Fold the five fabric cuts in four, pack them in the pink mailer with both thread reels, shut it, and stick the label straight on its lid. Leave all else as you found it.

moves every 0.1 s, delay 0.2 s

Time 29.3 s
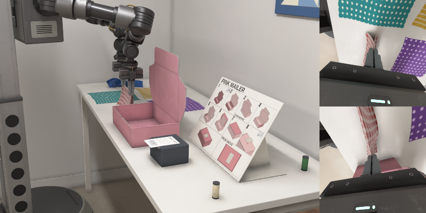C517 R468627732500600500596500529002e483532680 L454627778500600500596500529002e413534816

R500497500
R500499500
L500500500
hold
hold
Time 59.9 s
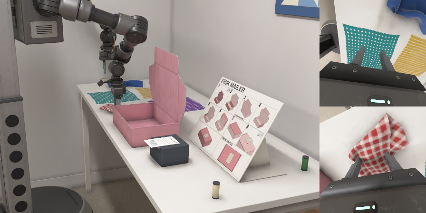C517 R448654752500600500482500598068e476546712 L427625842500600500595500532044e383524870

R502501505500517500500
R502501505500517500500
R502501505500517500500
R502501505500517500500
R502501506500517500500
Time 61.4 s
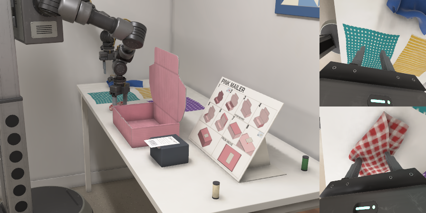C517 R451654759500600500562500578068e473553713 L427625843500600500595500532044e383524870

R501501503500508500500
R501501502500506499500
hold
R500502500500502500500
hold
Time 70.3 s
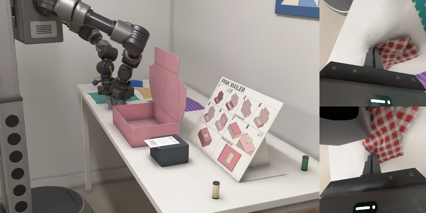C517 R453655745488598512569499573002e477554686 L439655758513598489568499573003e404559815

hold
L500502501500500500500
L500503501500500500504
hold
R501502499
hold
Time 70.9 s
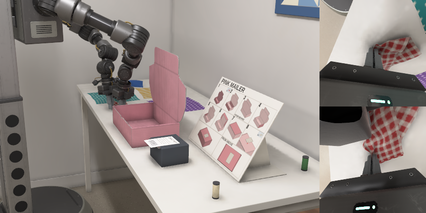C517 R453655745488598512569499573002e477554686 L439655758513598488568499573003e404559815

R501503500 L500502501
hold
L500503501
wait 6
R501500500 L500500501
R502496500500499500500 L501497502
R503489501 L502490503
R503482502500500500500 L502482504
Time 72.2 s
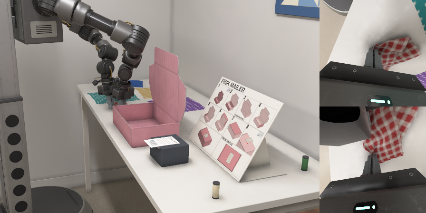C517 R454655745488598512569500573002e477553686 L439654758513598489568499573003e404558815

R503474503499501500500 L503474505499501500500
R504469503499502501500 L504469506499502501500
R505466503499502501500 L504466506500503501500
R505467503499503500500 L504466506
R504465503500503500500 L504465506500503500500e507474510
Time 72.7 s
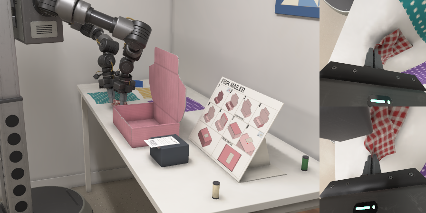C517 R455643746487598512570500572002e480546685 L441643761512598487570501572003e407551820

R503465502500503500500 L503465506500503500500
R502465503500503500500e506476501 L503464506500504500500
R502466503500504499500e506475501 L502465506501504500500
R502465502500505499500 L503465507501505499500
R501465501500506499500 L503465506501506499500
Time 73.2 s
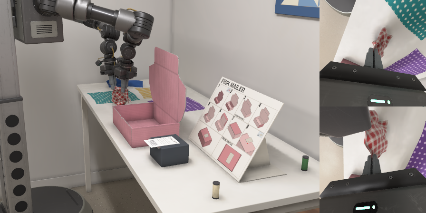C517 R457624748488598514574499567002e483534685 L443624764512598487574500567003e410538825

R500466501500507498500 L504465506501507499500e505464505
R500468501501507498500 L503467506502507499500e505461503
R500472501501506498500 L502471505502506499500e503466503
R500477500500505499500 L501477504501505499500e501479503
R500484500500504499500 L501484503501504499500
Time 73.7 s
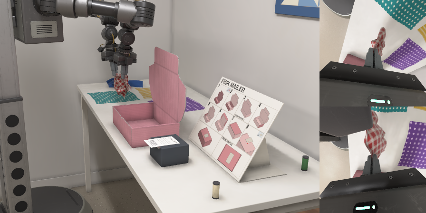C517 R457607749493598517581496559002e485524684 L445607766513598488581497559003e412523828

R500490500e501486501 L501490503
L500496501
R500499499
hold
hold
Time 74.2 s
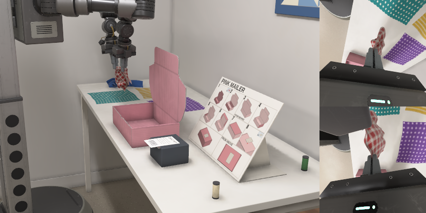C517 R457602749494598517583495556002e485519684 L445602767514598488583495556003e412519828

hold
hold
hold
hold
hold
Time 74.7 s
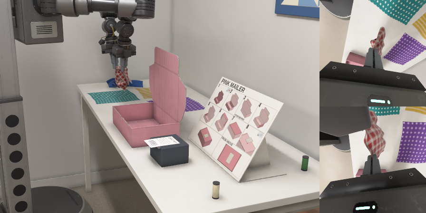C517 R457602749494598517583495556002e485519684 L445602767514598488583495556003e412519828

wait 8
L499500501500500500533
hold
hold
hold
hold
hold
hold
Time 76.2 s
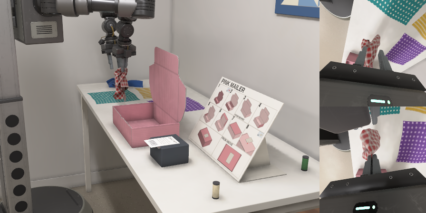C517 R457602749494598517583495556002e485519684 L445602767514598488583495556036e411519829

hold
hold
L500499501
L499497502
L497493505e499490505
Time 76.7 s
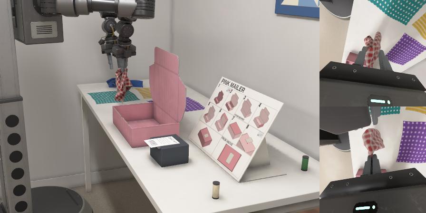C517 R457602749494598517583495556002e485519684 L445602767514598488583495556036e411519829

L494489509e497482509
L492490512e496480511
L490494513e495490515
Re500499501 L488499514e494498515
L487502514e493500517
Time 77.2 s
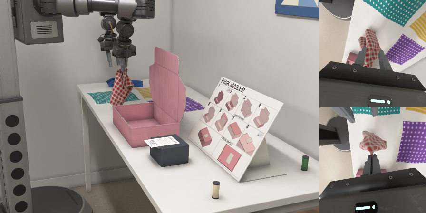C517 R457602749494598517583495556002e485518684 L443598771514598488583495556036e410512833

L487503515e493502517
L486503515e492502517
L486505515
L486508514
L489507511
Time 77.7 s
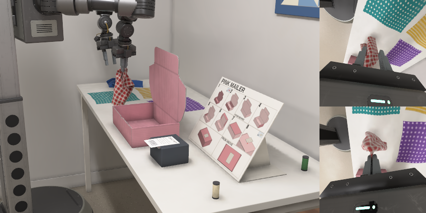C517 R457602749494598517583495556002e485518684 L435600779514598488583495556036e406513841

L492505508
L496503503
R500500500 L498501501
hold
hold
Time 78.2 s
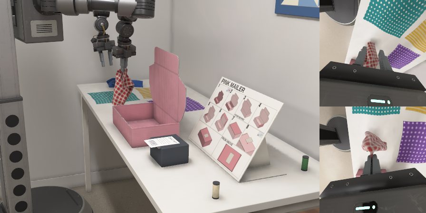C517 R457602749494598517583495556002e485518684 L432602783514598488583495556036e404515845

hold
hold
R501500501
R502500502 L500500501500501500500
R504500503 L500500503
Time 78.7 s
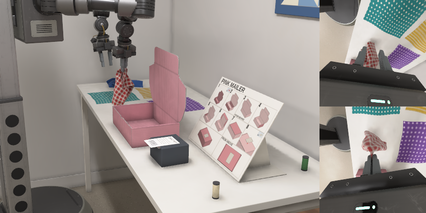C517 R457602749494598517583495556002e485518685 L432602783514598488583495556036e404515845

R507500505499501500500 L499501504500501500500
R509500507 L499501505500501501500
R511499509499500500500 L499501507500502501500
R514499511499500500500 L499501509500502501500
R516500512498500500500 L499501509500503501500
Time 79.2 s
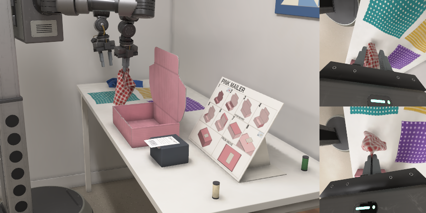C517 R460602752494599516583496556002e485518687 L432602784513598488584496554036e403515847

R517500513498500499500 L499502510500503501500
R517500514498501499500 L499503511500503501500
R518500515498501499500 L499504512500504501500
R518500515498501500500 L500504513500504501500
R517500514498501500500 L500504513500504501500
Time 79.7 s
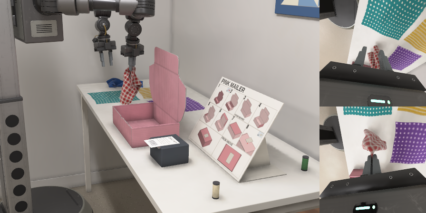C517 R469602759495599512583497555002e485517693 L431604790510599487587497549036e400516851

R516500514498501500500e499493518 L500504511500504501500
R513500512498501499500e499490517 L501505510501504501500
R511500510498502499500e498489516 L502505509501503501500
R508500507 L502505507500503501500
R506501504499502500500 L502506504500503501500
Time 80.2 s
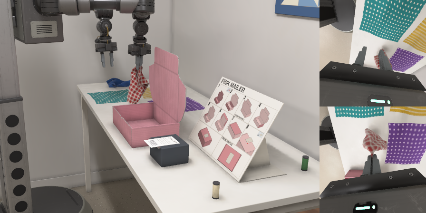C517 R476603765495599509584499554002e484514702 L432606795508599487590499544036e398517854

R502505501499502499500 L502507503501503501500
R498509499498502498500 L503507501501503501500
R495516498499502497500 L503508501502503501500
R493522498499503497500 L504509501502503501500
R492525497500503496500 L504508502502503501500
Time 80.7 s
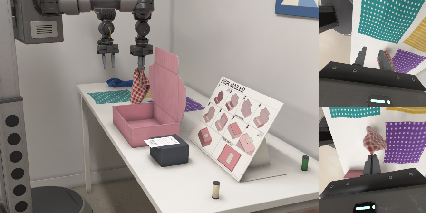C517 R478605766497600507586499551002e483516705 L433609797505599488592500539036e399519853

R491525497500503496500 L504508501
R489522497500502496500 L504508501502502500500
R488520496500502497500 L504508500
R487518495501502497500 L504507500502501500500
R485517493501502497500 L504507498501501500500
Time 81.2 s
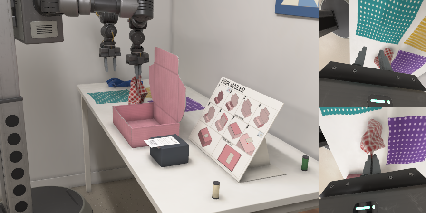C517 R473618765504600506588493547002e483524707 L435614798503600491594500535036e401521850

R484517493502501497500 L504507497501502501500
R483517493502501497500 L505507497
R482516492502501497500 L504507498502501500500e506500490
R481516492501501497500 L504506497
R481516492501501497500e497512504 L504506497
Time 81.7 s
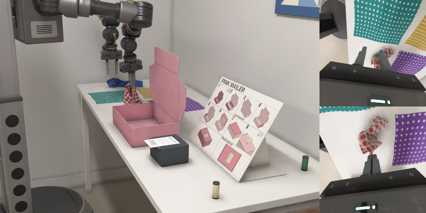C517 R466626761509599509588488545002e482531706 L437617797502600492594500533036e403523846

R481516492501502497500 L504506497501500501500
R481516493501502497500 L504506497
R482517493501501498500e494521501 L504505497502500501500
R482517492501501498500e494522500 L504505498
R482517492501501498500 L503505498
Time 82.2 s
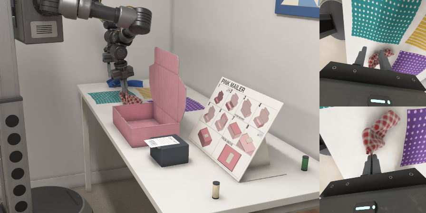C517 R456635757514598510589483543002e480539708 L440621795501600495595500533036e406524841

R482516492501501498500 L503505498501500500500
R482516493501501498500 L503505498502500500500
R482515493501501498500 L503504498
R483514493501501498500 L503504497
R485513494 L503503498501500500500
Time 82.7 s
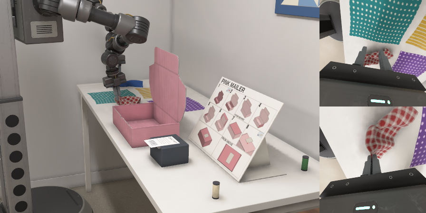C517 R447643754518598512589479541002e476548709 L441623794501600498595500533036e407526838

R487512495 L502503498
R488510495500501499500 L502503498501500501500
R489509496 L501503498
R490508496501500499500 L501502499501500500500
R492507496 L501501499
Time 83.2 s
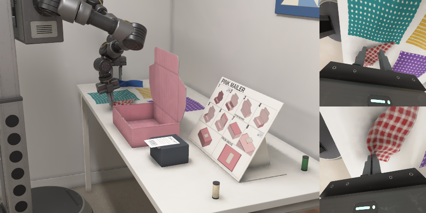C517 R440648751520597512589477540002e473555710 L443625793500600499595500533036e408527835

R493505497 L501501499
R494504498
R496503499
L500500500
hold
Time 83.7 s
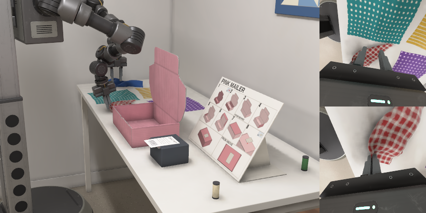C517 R437651750520597513589476540002e471558710 L443625792500600500595500533036e409527834

R500500500
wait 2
R500500500500501499533 L500500500
hold
R499500500500500500500
hold
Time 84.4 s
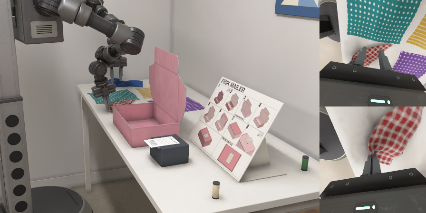C517 R437652750521597513589476539015e471559711 L443625792500600500595500533036e409527834

hold
hold
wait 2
R500498500
R499494499
R498488498
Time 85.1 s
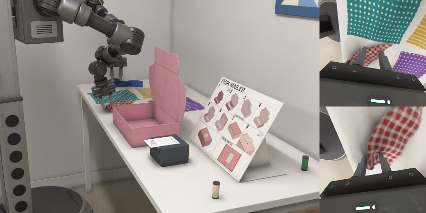C517 R437651749521597513589476539035e471559711 L443625792500600500595500533036e409527834

R497480498499500501500e505485510
R498475498499500502500e507477512
R500474497498500503500e509470513
R503476496498502504500e511468507 L500500500
R508477497497503505500
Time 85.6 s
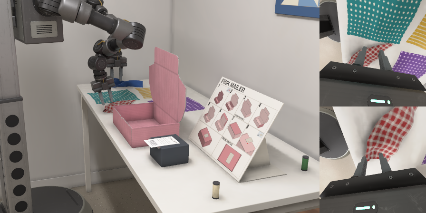C517 R436641748518598511589479540035e474550715 L443625792500600500595500533036e409527834

R515478497496505506500
R521479497496507507500
R526482498496508508500
R528485498496508509500
R525488499496508508500
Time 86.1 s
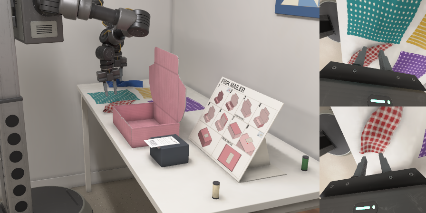C517 R445631747507600504595492530035e480537708 L443625792500600500595500533036e409527834

R518492500497506505500
R511496500498503503500
hold
hold
hold
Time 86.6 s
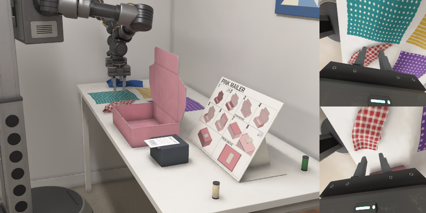C517 R452628747500600500597500524035e482532702 L443625792500600500595500533036e409527834

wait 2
B500500505
B500500519
R500500501 B500500537
L499500502500500500500 B500500549
L498500503 B500500549
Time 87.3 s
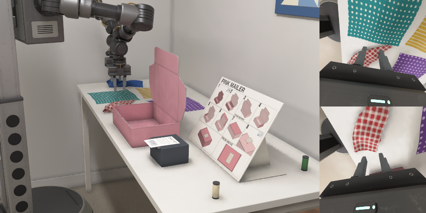C517 R451628752500600500596500529035e484532710 L440625797500600500593500538036e403527837

B500500538
B500500519
L502499497
hold
hold
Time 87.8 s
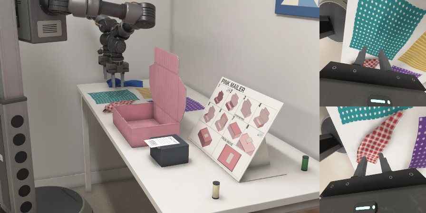C517 R448628765500600500592500540035e486532726 L431625809500600500588500548036e391527844

hold
L499500501
hold
hold
hold
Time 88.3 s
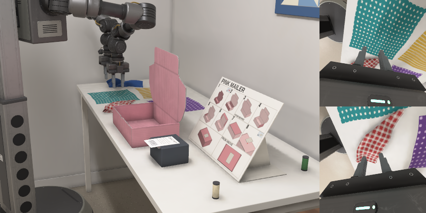C517 R448628765500600500592500540035e486532726 L432625809500600500588500548036e391527844

hold
hold
R499501504500500500509 L499501504500501500509
R498503508500501500500 L498503509
R496506515 L497507517500502500500
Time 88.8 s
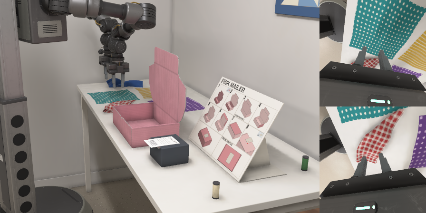C517 R448628766500600500592500540035e485532726 L432625809500600500588500547041e391527844

R495508522500502500500 L496511525500503500500
R494510528500502500500 L495513532500504500500
R494511531500503500500 L494514535500505500500
R494512531 L494514534500505500500
R494511530500503500500 L494514533500505500500
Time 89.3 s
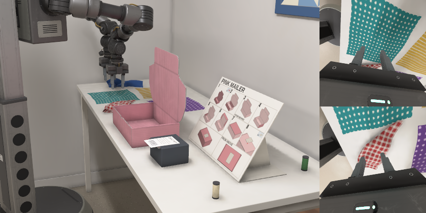C517 R446633778500600500593500536044e481536735 L430631823500600500591500541045e387529850

R493511530 L494514534500505500500
R493511530501503500500 L494514534500505500500
R494511529 L494513533500505500500
R495510526500502499500 L495512529500504500500
R496507519500502499500e487502517 L497509522500503500500e495501505
